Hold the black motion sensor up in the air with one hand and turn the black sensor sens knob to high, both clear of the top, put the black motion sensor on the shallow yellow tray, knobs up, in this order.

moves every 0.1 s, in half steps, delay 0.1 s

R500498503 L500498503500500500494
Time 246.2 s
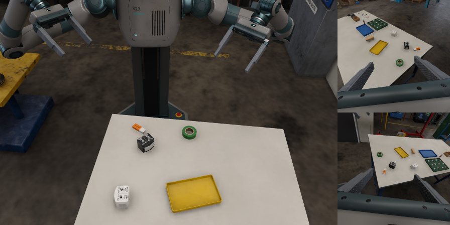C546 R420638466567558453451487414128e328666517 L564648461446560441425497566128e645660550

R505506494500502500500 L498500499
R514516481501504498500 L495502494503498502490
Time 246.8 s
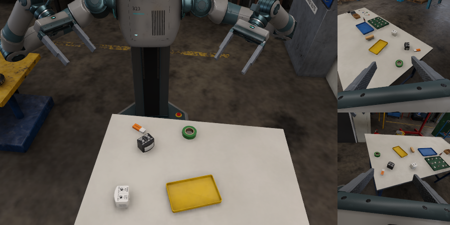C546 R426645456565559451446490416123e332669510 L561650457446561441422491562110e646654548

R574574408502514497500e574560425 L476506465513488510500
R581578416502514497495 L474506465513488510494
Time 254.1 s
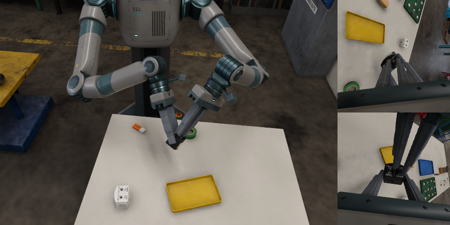C546 R511684395529571436470444423059e419675457 L514676396446577465432436465017e594670475

hold
L498498503500500500484
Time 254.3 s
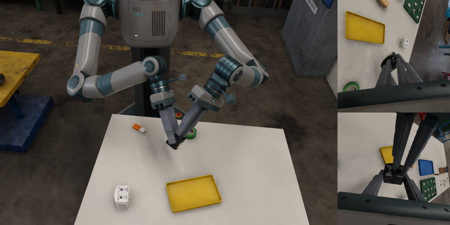C546 R511684395529571436470444423059e419675457 L514676396446577465432436465017e594670475

hold
hold
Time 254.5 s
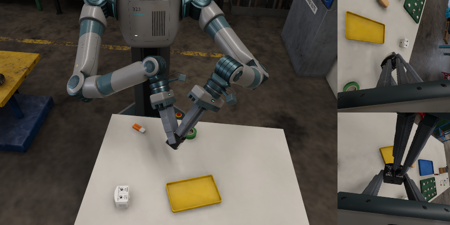C546 R511684395529571436470444423059e419675457 L514676396446577465432436465007e594670475

hold
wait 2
L499498502484522491500
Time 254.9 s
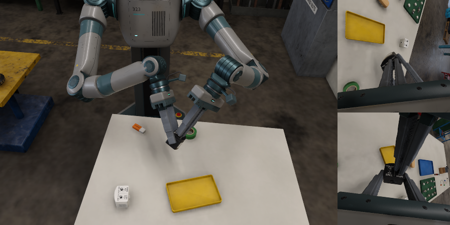C546 R511684395529571436470444423059e419675457 L514676396446576465432436465007e594670475

L499498502469544482500
L499498502451568468500
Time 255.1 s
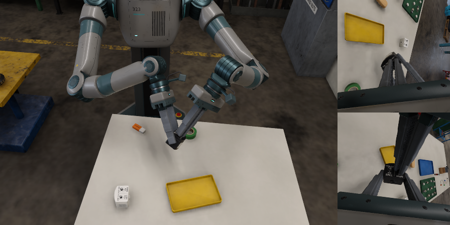C546 R511684395529571436470443423059e419675457 L514676396446576465428436472007e595670475

L499496502439584461500
L496496502432594457500
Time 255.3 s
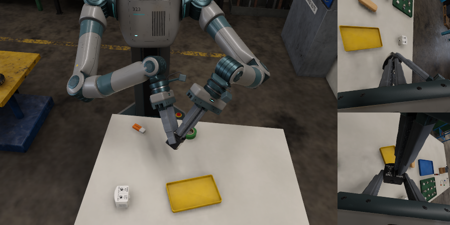C546 R511684395529571436470443423059e419675457 L514676395446576465418443504007e596668476

L496498502429598454500
L496498502429600454500
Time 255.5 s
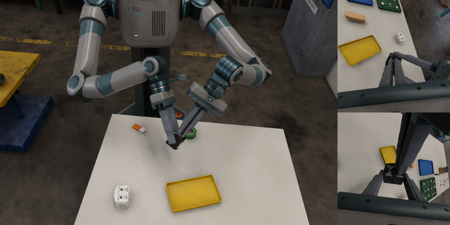C546 R511684395529571436470443423059e419675457 L514676395446576465417458538007e597667476

L498498503429600454500
L498496503429600454500
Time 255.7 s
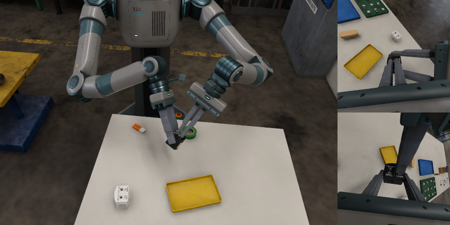C546 R511684395529571436470444423059e419675457 L514676395446576465428480567007e598665476

L498496503429600454500
L496496502428602453500
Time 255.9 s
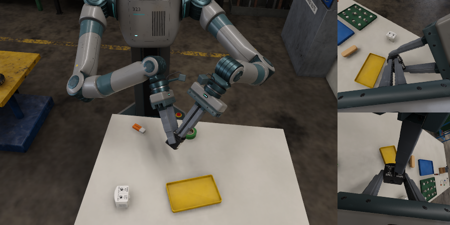C546 R511684395529571436470444423059e419675457 L514676395446576465443498582007e599665476

L495498504428602453500
L495498504429600454500
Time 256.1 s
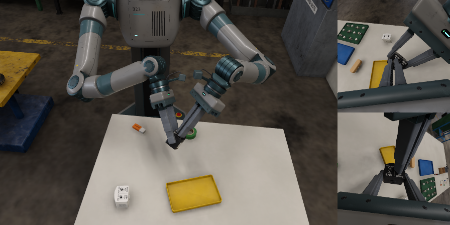C546 R511684395529571436470443423059e418675457 L514676395446576465478528594007e600662476

L495498504429600454500
L495496504429600454500
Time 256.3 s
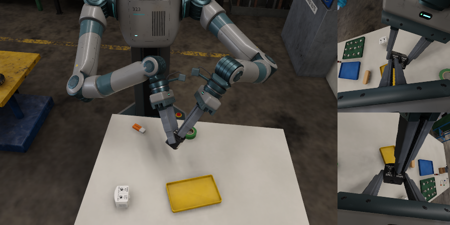C546 R511684395529571436470443423059e418676457 L514676395446576465509547588007e601661477

L495496504429600454500
L496498505429600454500
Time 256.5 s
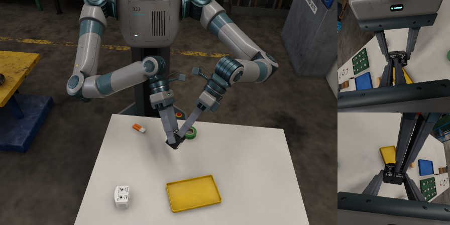C546 R511684395529571436470443423059e418676457 L514676395446576465540560569007e602660477

L496498505429602454500
L496498505429602454500
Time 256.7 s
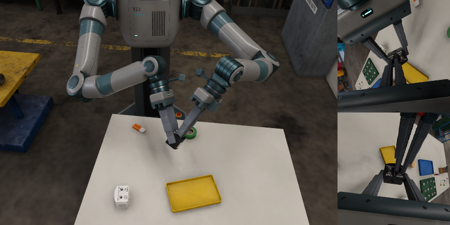C546 R511684395529571436470443423059e419675457 L514676395446576465564565541007e603659477

L496498505430598453500
L496498505438588459500
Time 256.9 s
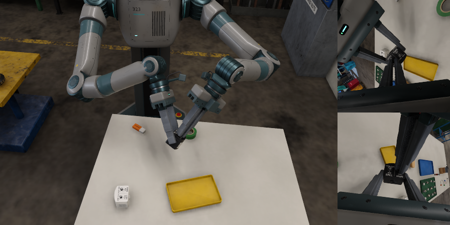C546 R511684395529571436470443423059e419675457 L514676395446576465580560507007e603658477

L496498505448572466500
L496498505467550478500
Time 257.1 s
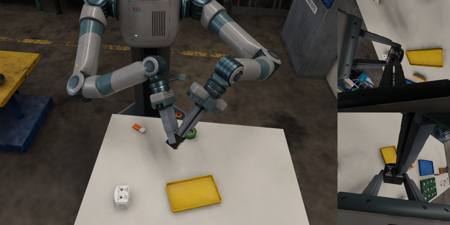C546 R511684395529571436470444423059e419675457 L514676395446576465584550479007e603657477

L496498505480528487510
L496498505492514494500
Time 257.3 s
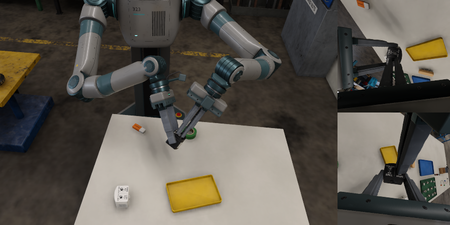C546 R511684395529571436470443423059e419675457 L514676395446576465583544467007e604657477

hold
hold
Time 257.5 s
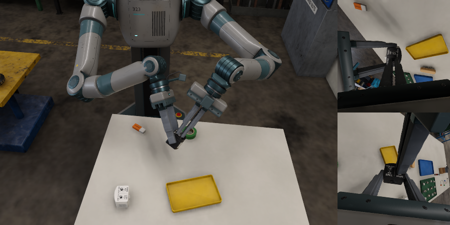C546 R511684395529571436470443423059e419675457 L514676395446576465583543464007e604657477

hold
L498498503500500500500
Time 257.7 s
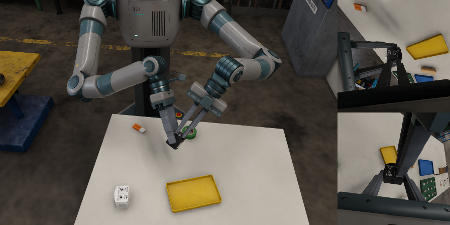C546 R511684395529571436470444423059e419675457 L514676396445576465583543464017e604657477

hold
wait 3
L507484508
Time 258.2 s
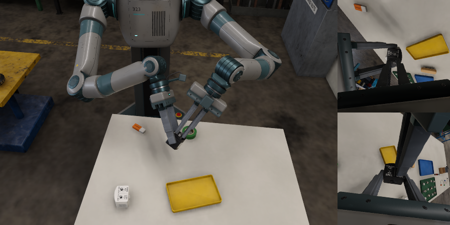C546 R511684395529571436470444423059e419675457 L514676396445576465583543464017e604657477

R500498500 L519468514
R507504488503500492500 L537442528
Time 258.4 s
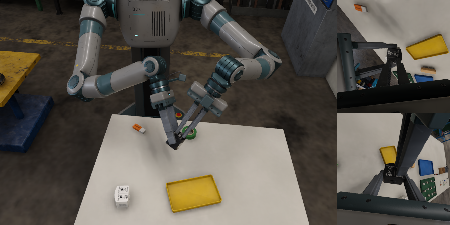C546 R511684395529571436470444423059e419675457 L515674396445576465583543464017e605656478

R517510470509502484500 L554420538
R532520441515504474500e527518508 L560410543
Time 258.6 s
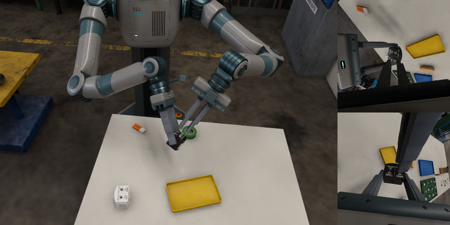C546 R512685393531572438468446422059e419676457 L519668399445576465583543464017e608653479

R545526416519506464500e541516508 L557414540
R553538402521506458500e551516508 L543432532e522474514
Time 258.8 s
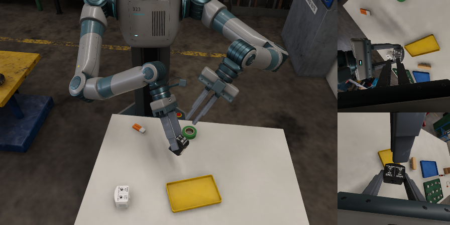C546 R516687387536572441462454420059e423677458 L525661402445576464583543464017e612649482

R553548397522508457500 L530454523
R548566406522508457500 L515474514
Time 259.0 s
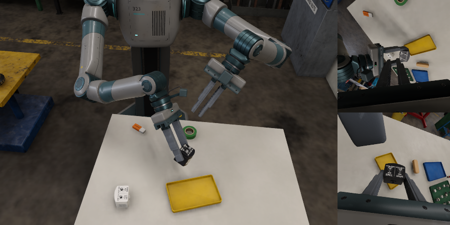C546 R521691378544572446456465418059e427678458 L528656404445576465583543464017e613648483

R543582420522508457500 L506486509
R532588444520508457500
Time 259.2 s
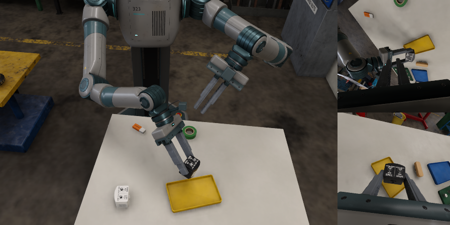C546 R524696372549570449452473417059e429678459 L529655405445576465583543464017e614647483

R523584462520508457500
R514564481516508465500
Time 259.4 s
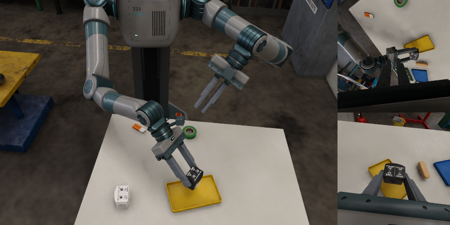C546 R527705366559566453447488416059e433682461 L529655405445576465583543464017e614647483

R507544490513506472500
R501524498508504483500
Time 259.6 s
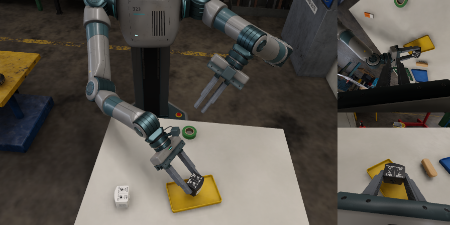C546 R528709365563563455445495417059e434684462 L529655405445576465583543464017e614647483

hold
hold
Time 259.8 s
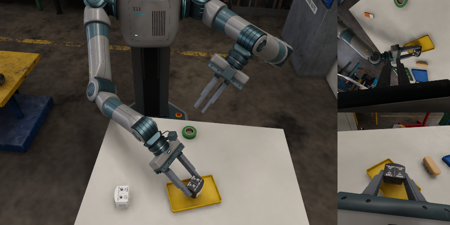C546 R528711365565561455444499417059e434686463 L529655405445576465583543464017e614647483

hold
hold
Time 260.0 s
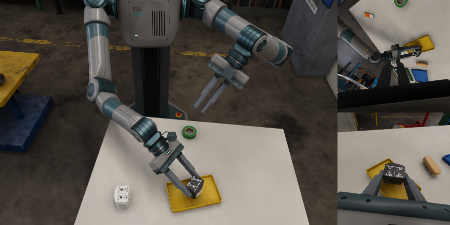C546 R528711365565561455444500417059e434686463 L529655405445576465583543464017e614647483

R498506503
R498516503
R499524504
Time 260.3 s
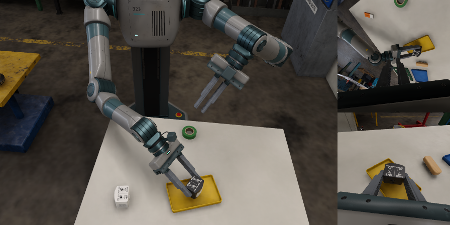C546 R528712365565561455444500417059e434686463 L529655405445576465583543464017e614647483

R499526504
R499522504
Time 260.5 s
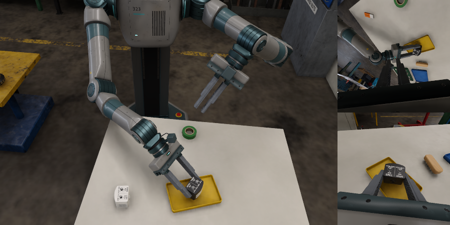C546 R528715365565561455444500417059e435687464 L529655405445576465583543464017e614647483

R498514503
hold
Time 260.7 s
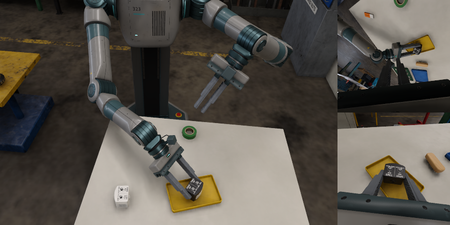C546 R528717365565561455444500417059e435688464 L529655405445576465583543464017e614647483

R499502502500500500513
hold
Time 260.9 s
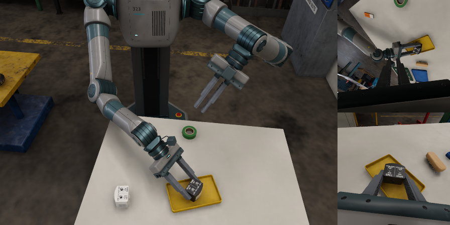C546 R528717365565561455444500417059e435688464 L529655405445576465583543464017e614647483

hold
hold
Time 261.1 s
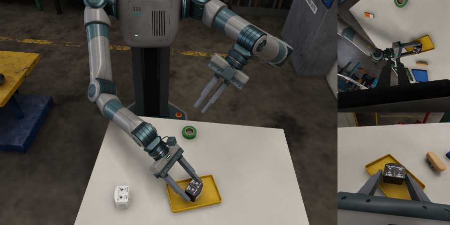C546 R528718365565561455444500417072e435688464 L529655405445576465583543464017e614647483

R498496503
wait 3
R494478505
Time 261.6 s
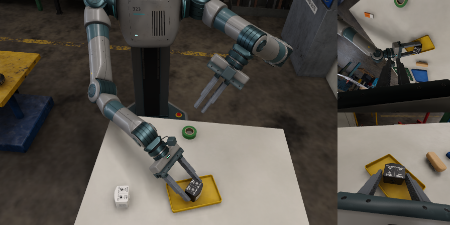C546 R528717365565561455444500417072e435688464 L529655405445576465583543464017e614647483

R488456509
R474422518e476492492
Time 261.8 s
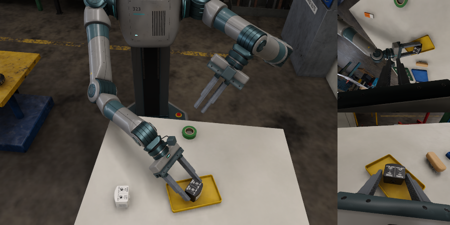C546 R528715366565561455443500417072e434688464 L529655405445576465583543464017e614647483

R460398527
R449384534
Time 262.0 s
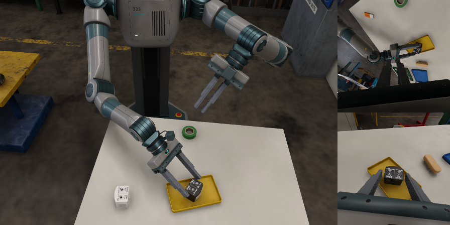C546 R525707367565561455443500418072e431687464 L529655405445576465583543464017e614647483

R448386536
R456406532
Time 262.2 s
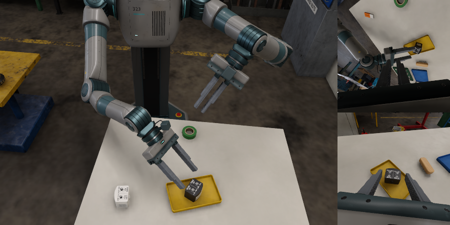C546 R522700369565561455443499418072e428687463 L529655405445576465583543464017e614647483

R468432523 L499498502
R482460514
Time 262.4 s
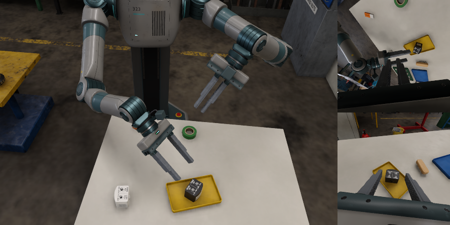C546 R518691372565561455443499418072e423685462 L529655405445576465583543464017e614647483

hold
hold
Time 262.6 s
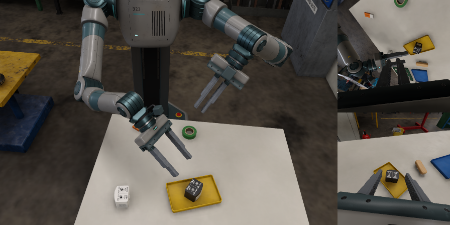C546 R517689373565561455443500418072e422684461 L529655405445576465583543464017e614647483

hold
hold
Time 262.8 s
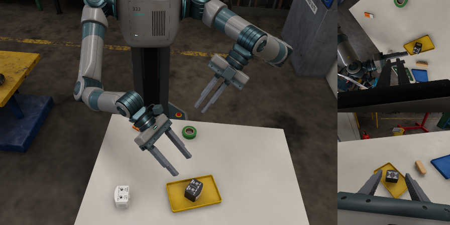C546 R517689373565561455444500417072e422684461 L529655405445576465583543464017e614647483

hold
hold
